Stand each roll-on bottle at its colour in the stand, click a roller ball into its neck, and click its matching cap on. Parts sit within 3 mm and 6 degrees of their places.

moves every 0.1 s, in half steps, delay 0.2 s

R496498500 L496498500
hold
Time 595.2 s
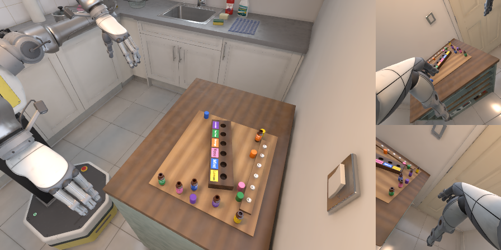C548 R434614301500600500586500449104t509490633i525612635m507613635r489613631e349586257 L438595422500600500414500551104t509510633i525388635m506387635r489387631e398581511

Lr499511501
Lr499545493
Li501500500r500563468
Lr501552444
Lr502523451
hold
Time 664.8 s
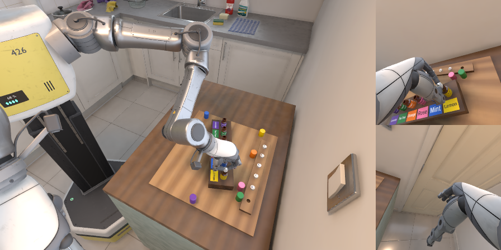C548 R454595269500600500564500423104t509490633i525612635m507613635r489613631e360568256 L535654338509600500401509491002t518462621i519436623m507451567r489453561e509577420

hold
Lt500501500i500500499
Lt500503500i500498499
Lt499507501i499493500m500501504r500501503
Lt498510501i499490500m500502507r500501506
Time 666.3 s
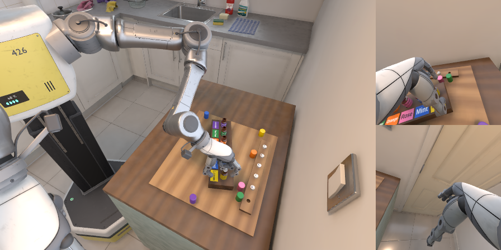C548 R454595269500600500564500423104t509490633i525612635m507613635r489613631e360568256 L530654330508596472400509503036t513485626i516412628m507453580r489457571e508580429

L496520500t500501500
L498522502e498514494
L498534504e498516490
L498546504m500500501
L498542502
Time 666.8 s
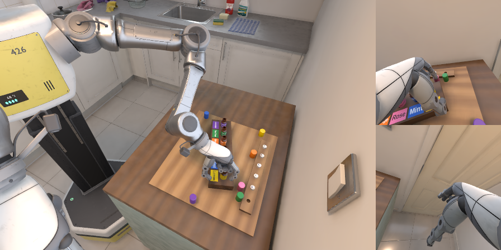C548 R454595269500600500564500423104t509490633i525612635m507613635r489613631e360568256 L529656330508594466401510506037t513486627i516412628m507453579r489456571e507583432

hold
Lm500500502
Lm500500503
L498534504t500498498i500502498m500500502
L498518502498500504500t501495495i500505495
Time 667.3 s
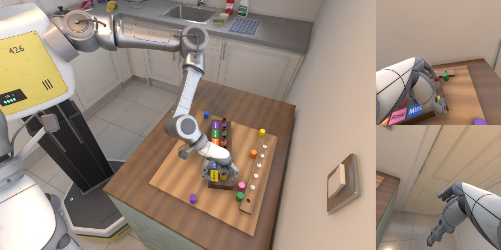C548 R453595269500600500564500423104t509490633i525612635m507613635r489613631e360568256 L529658330510594467401513506037t513486627i516412628m506453579r489456570e507584431

L498500500498500500500t502492496i501508496
L498490500498502500500t502490497i501510497
L500480502498504502500i500504499
L508464502502510502500i500503500
L518452500508520502500t498505503i500504499m500500499e504454508
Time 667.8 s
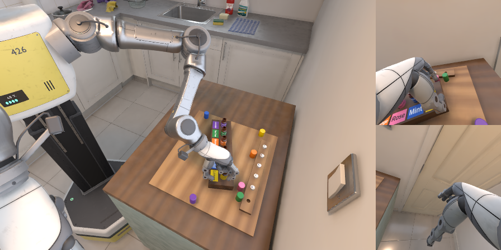C548 R455596268499600500564500423104t509490633i525612635m507613635r489613631e360568256 L530657329510594468401513507022t515476622i517422624m506453580r489456571e507584431

L534458497512528502500t500492500i503517494m500500497r500500498e504452504
L548470495514532502500t499503499i500501500m500499500r501500500e502460504
L556484497516534500500t500500499r500500501e502466496
L558492497516534498500t500498499i499495502m500500502r500500501
L556498497514534498500t500498500i499498501
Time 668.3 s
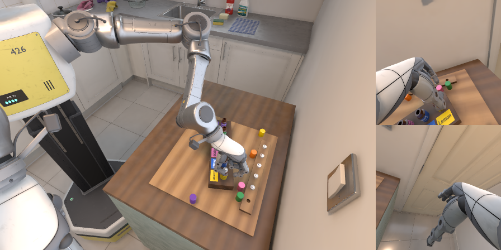C548 R454595269500600500564500423104t509490633i525612635m507613635r489613631e360568256 L538649329503597476405510530017t516474622i518430622m506453579r490457571e508574434

L554508497514534498500
L554518497514532496500
L552528497514532494500
L544540497512530492500
L536548497510526492500
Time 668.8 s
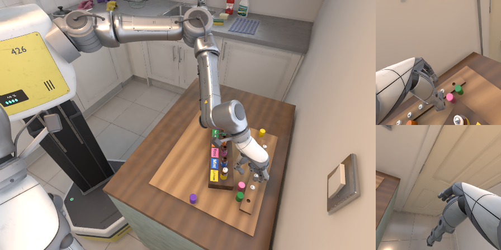C548 R454595269500600500564500423104t509490633i525612635m507613635r489613631e360568256 L554652329499599489419506558018t516473622i517425624m506453580r489456571e509569430

L522546500508520494500
L510538500506514496500
L502526500
L498514500502502498500
L496506502
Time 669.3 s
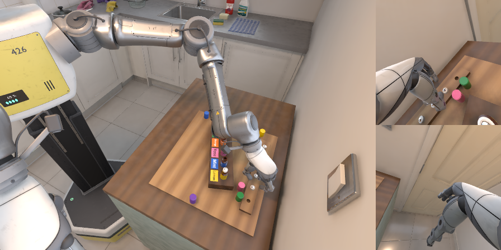C548 R454595269500600500564500423104t509490633i525612635m507613635r489613631e360568256 L561663328502600497432504573018t516473622i517425624m506453580r489456571e509573421

L496502502
hold
hold
L496508500t500498500i500502500
L494518500498500500500t501495500i501505500
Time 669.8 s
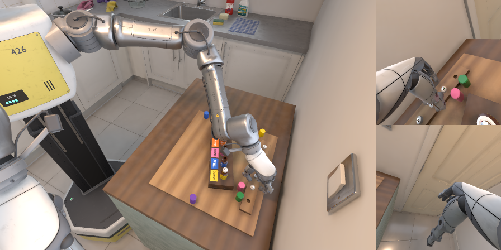C548 R454595269500600500564500423104t509490633i525612635m507613635r489613631e360568256 L562665328503600498432504574018t516473622i517425624m506453580r489456571e509575421

L494522500i501505500
L496522500t501495500i501505500e498516484
L496518502t501495500i500505500
L496508500t501495500i500505500
L496504502t501495500i500505500
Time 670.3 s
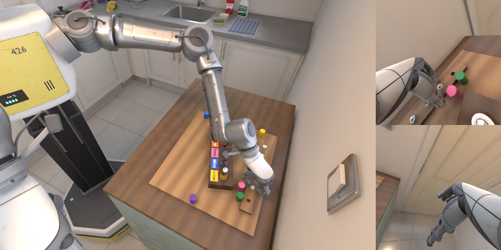C548 R454595269500600500564500423104t509490633i525612635m507613635r489613631e360568256 L561670328502600497432504574009t517468622i518431624m506453580r489456571e509578420

L496504502t501495500i501506500
Lt500501500
Lt500501500i501506500
Lt501495498i501505497m500499499r500500499
Lt501489497i501508496m500500497r500500497
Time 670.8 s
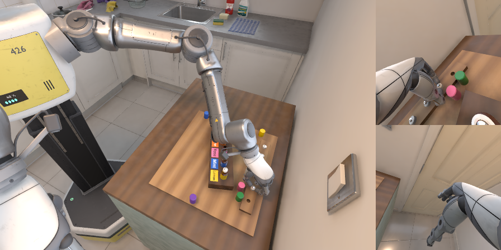C548 R454595269500600500564500423104t509490633i525612635m507613635r489613631e360568256 L562671328503600496432505574004t517464623i519434625m506454580r489456571e509579419

Lt502486495i502511494m500500496r500500497
Lt501487496r500500497
Lt501488496m500500497r500500497
Lt501489496m500500497r500500497
L496496502t501489496m500500497r500500497
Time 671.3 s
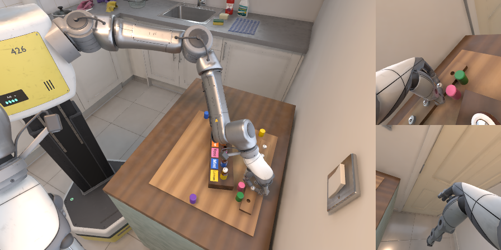C548 R454595269500600500564500423104t509490633i525612635m507613635r489613631e360568256 L561671328503600496432505574001t518462622i519435623m507453576r489456568e509579419

L494490502t501489497m500500497r500499497
L490474506500496500500t501490497i501509496m500500497r500499497
L482454512500492500500t500494498i500505498m500500497r500499497
L464436531500486498500m500499497
L445428547498480498500t501493498i501506498r500499498
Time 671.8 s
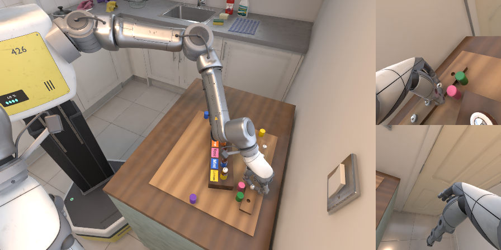C548 R454595269500600500564500423104t509490633i525612635m507613635r489613631e360568256 L561668329503600497431504572002t518462622i519435623m507453571r489455563e509577421

L433428557498476498500t501492497i501508497m500499498
Re504502500 L431432561498476498500t501491497i502509496m500499499r500498499e491456564
L431444561500476500500t501490497i502511496
L435456557500478500500t501488496i502511495
L447474545500480500500t501488496
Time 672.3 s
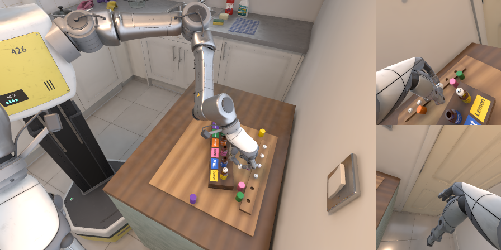C548 R454595269500600500564500423104t509490633i525612635m507613635r489613631e359568256 L546650342506600495419508558002t518462622i519435624m507452568r489454560e507567438

L460490533500484500500t501488496i502511495
L476502518502490500500t501489496
L488506506502496500500t501490496i502509496
L496506500t501494498i501506498
L496504500t501495498i501505498
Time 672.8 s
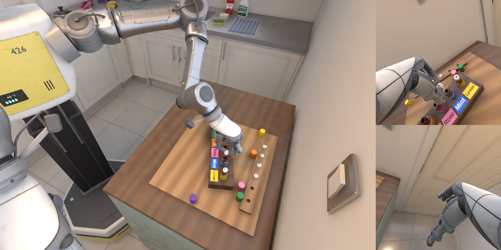C548 R454595269500600500564500423104t509490633i525612635m507613635r489613631e360568256 L536646351508600496411509545002t518462622i519435624m507451568r489453560e505563447

hold
Lm500500501r500501501
hold
hold
L498508500498500500500t501493498i501506497
L498518500498500498500t501490497i501510496
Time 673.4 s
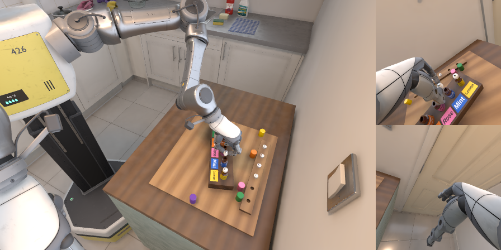C548 R454595269500600500564500423104t509490633i525612635m507613635r489613631e360568256 L536647351507600496411508545003t518462622i519435624m507451568r489454561e505563447

L498520502t501489496i501511495
L498514502m500500499
L498512500t501489496i502511495r500499499
L498512500t501489496
L498512500
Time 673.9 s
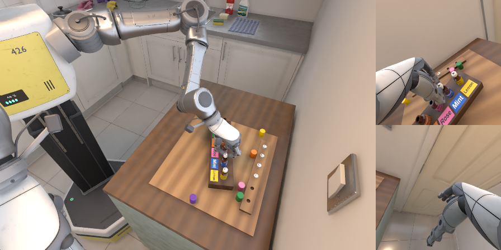C548 R454595269500600500564500423104t509490633i525612635m507613635r489613631e360568256 L537651351508600495411509545002t518462622i518435624m507451568r489454561e505566447

L498514500t501488496i502512495
Lt502486495i503514494
L498508502t502484494i503516492
Lt502481493i503518491
Lt502480492i503520489
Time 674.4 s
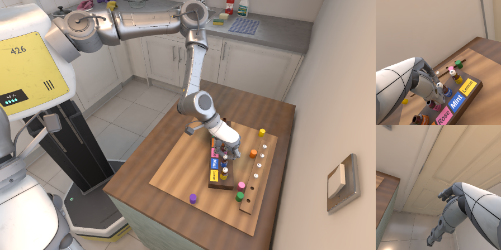C548 R454595269500600500564500423104t509490633i525612635m507613635r489613631e360568256 L537654351508600495411510545002t518461621i519435623m507451568r489453560e506568446

Lt502484494i503516492
L498502500500500500500t501495499i501506498
L498498500t500501500i499500500e502496492
Lt500501500i500499500
L496498500t500501500
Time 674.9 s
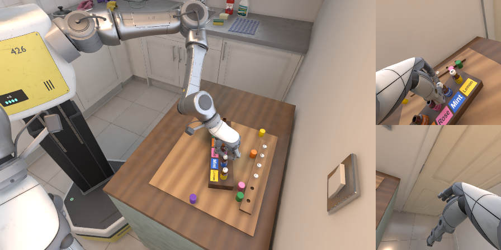C548 R454595269500600500564500423104t509490633i525612635m507613635r489613631e360568256 L537654351508600495411510545002t518461621i519435623m507451568r489453560e506568446

Li499499500
Lt499503500i499498500
Lt499508501i499493500m500501504r500502503
Lt498510501i499492500m500501506r500503506
Lt499507501m500500506r500503507
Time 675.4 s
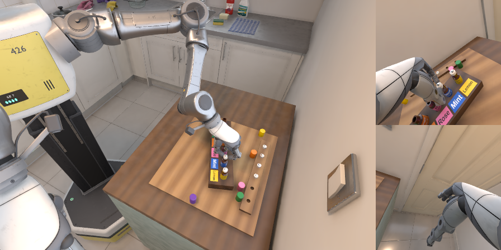C548 R454595269500600500564500423104t509490633i525612635m507613635r489613631e359568256 L537654351508600495411510545006t517464621i518433624m507451568r489453560e506567446

L496496500498498500500t500502501i500499500m500500507r500501506
L492496494492492502500t500503500i500498500m500500506r500500505
L488494488484486506500t499506500i499495500m500501505
L482494484480482508500t499509501i499491501r500500502
L478496482478480510500t498510504i499490504m500500501
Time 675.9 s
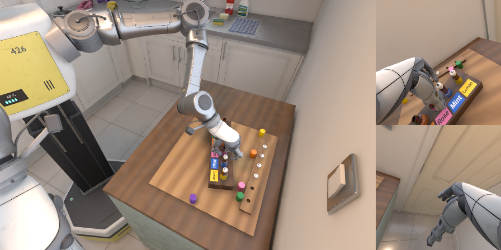C548 R454595269500600500564500423104t509490633i525612635m507613635r489613631e359568256 L536653350508599493410510543018t516473622i517425624m507453578r489456569e506567446

L478498482478480508500i500492505
L480498484478482506500i500496503
L484500486478482506500t500502501
L490502488478482504500t500501501
L494508494484486502500
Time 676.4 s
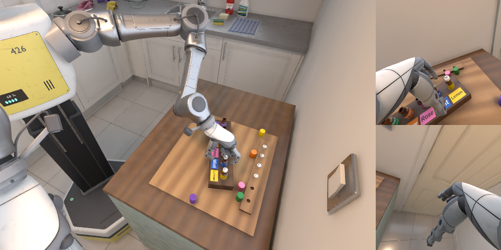C548 R454595269500600500564500423104t509490633i525612635m507613635r489613631e359568256 L532653345503597475404509525036t514485626i516412628m507453580r489456571e505571447

L496514498
L496518500
L496520500e502510492
L496528502
L496542502
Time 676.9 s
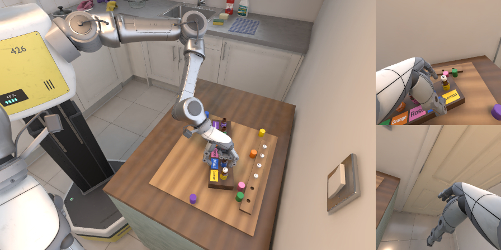C548 R454595269500600500564500423104t509490633i525612635m507613635r489613631e360568256 L531656343503593464401509515037t513486627i516412628m507453580r489456571e505577447

L498542502r500501501
hold
L498536502m501500503
hold
Lt500499499i500501499
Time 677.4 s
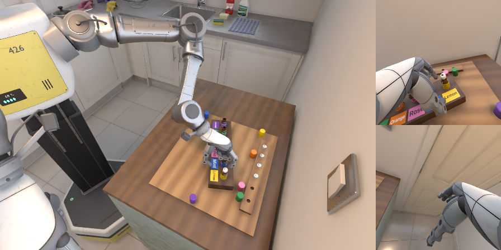C548 R453595269500600500564500423104t509490633i525612635m507613635r489613631e360568256 L531658343506594466402512515037t513486627i516412628m506453578r490457570e505578445

L498520502496500506500t501496496i500505496m500500502
L498500500498500502500t501493495i500508495
L498490500498500500500t502491497i501509497m500500501
L500484500t501492499i500503499
L514472500502498502500i501503500r500499500
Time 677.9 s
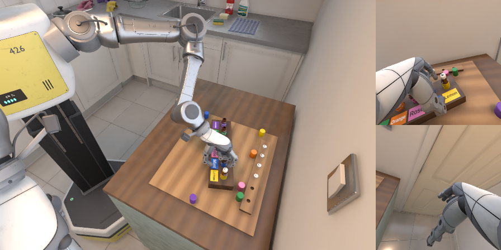C548 R454596269500600500564500423104t509490633i525612635m507613635r489613631e360568256 L531658343507594467402513515030t514481623i516418625m506453580r490457571e505578445

L536462497512498502500t498506503i500503499
L566466493520496504500t499495500i502515495m500500498r500499498e511468460
L594478489524496504500t499504499i500502500m500499500r499500500e513470446
L604494486526496504500t500500498m500500501r500501500
L604510490526496502500t500500499
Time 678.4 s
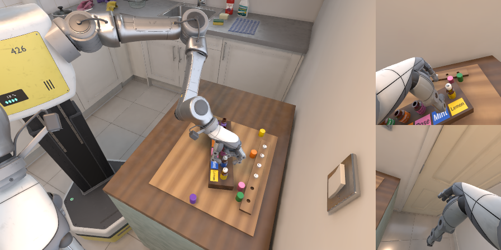C548 R454595269500600500564500423104t509490633i525612635m507613635r489613631e359567256 L539652343506596474402510514021t515477624i518427622m507453580r489456571e506573442

L588528491522496502500t501489498i501507498m500500499r500500499
L568544493518496500500t502478494i503519492m500500497r500500497
L542548497514498498500t500499500i500498501m500500501r500500501
L520544500510500498500m500500502
L506532500t498511503i498488504r500500502
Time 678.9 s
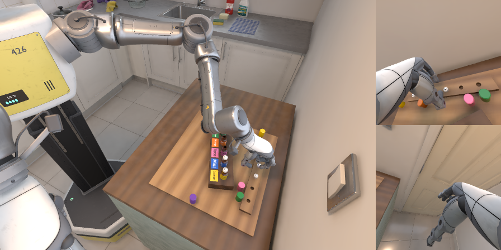C548 R454595269500600500564500423104t509490633i525612635m507613635r489613631e360568256 L564657340503600494401504512006t517466620i519435620m507453579r489457570e509574426

L498518500
L496508500
hold
hold
hold
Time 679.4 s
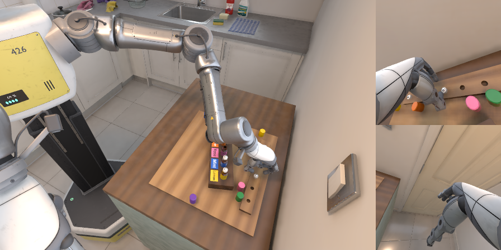C548 R454595269500600500564500423104t509490633i525612635m507613635r489613631e359568256 L567665340504600499401504512018t516473622i517425624m507453580r489457572e508579422

L494508500502498500500t500497500i500503500
L494518500t501495500i501505500e500508476
L494524500502500500500t501495500e498514480
L496522500t501495500i501505500
L496518502t501495500i500505500
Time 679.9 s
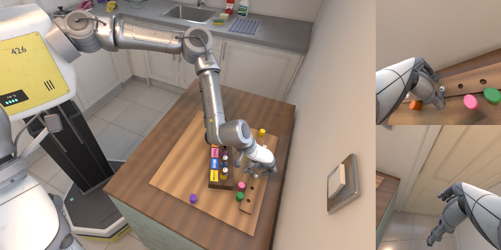C548 R454595269500600500564500423104t509490633i525612635m507613635r489613631e359567256 L567668340504600499401504512013t516470622i518429624m507453580r489457572e508580419

L498510502t501495500i500505500
L498504502t501495500i500505500
Lt501495500i501505500
Lt500499500i500501500
Lt500496499i500505498m500500499r500500499
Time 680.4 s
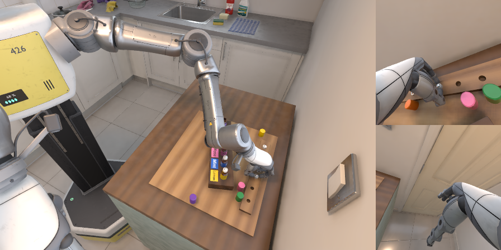C548 R454595269500600500564500423104t509490633i525612635m507613635r489613631e359567256 L567671340504600500401504512005t517464622i518433624m507453580r489457572e508582419

Lt500492497i501509496m500500496r500500497
Lt501489496i502512495r500500497
Lt501489496i502510495m500500496r500500497
Lt501489497i502510496m500500497r500500497
Lt501489497m500500497r500500497
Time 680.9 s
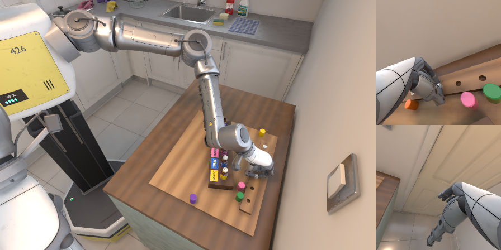C548 R454595269500600500564500423104t509490633i525612635m507613635r489613631e360568256 L567671340504600500401504512002t518463622i519435623m507453577r489457569e508583419

Lt501489497m500500497r500500497
L496496500t501489497m500500497r500499497
L494490502t501489497m500500497r500499497
L490472506t501490496m500500497r500499497
L480452514t501490496m500499497r500499498
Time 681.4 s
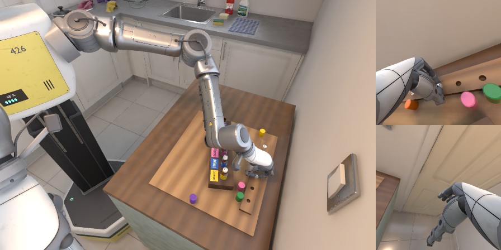C548 R454595269500600500564500423104t509490633i525612635m507613635r489613631e360568256 L567671340504600500401504512002t518462622i519435623m507453572r489457564e508583419

L458436531500500498500t501490496r500499498
L439428549t501490496m500499498r500499499e501448562
L425428559500500498500t501490496r500498499e497444570
L421434561500500498500t501490497e491446570
L421442561502500498500t501490497
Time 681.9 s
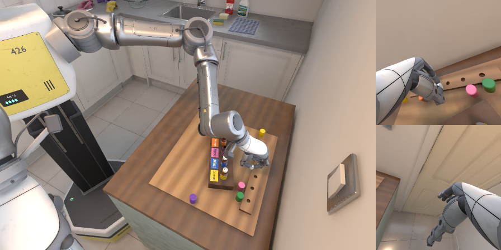C548 R454595269500600500564500423104t509490633i525612635m507613635r489613631e359568256 L559659346505600499401505512002t518462622i519435623m507452568r489455561e509574430

L425454557502500498500t501490497
L439472547t501490496
L455490535t501490496
L474500518
L488506508500500500500
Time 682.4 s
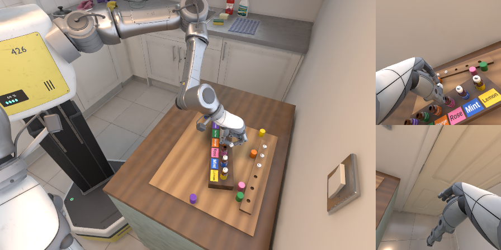C548 R454595269500600500564500423104t509490633i525612635m507613635r489613631e360568256 L541646361508600499401508512002t518462622i519435623m507452567r489453560e505563447

L494506502
hold
L496498500
hold
hold
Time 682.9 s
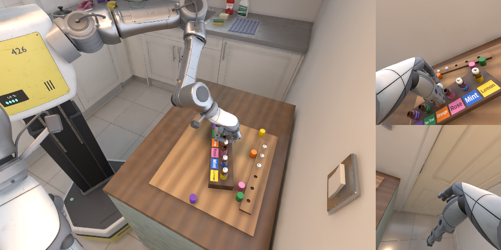C548 R454595269500600500564500423104t509490633i525612635m507613635r489613631e360568256 L538647363508600499401508512002t518462622i519435623m507452567r489453560e504563449

L498498500
L498500500t501487495i502513493m500500501
L496508500t502480492i504520489
L494516500498500498500t502478491i504522488
L494518500t502477490
L496516502t502477489
L498514500t503477489
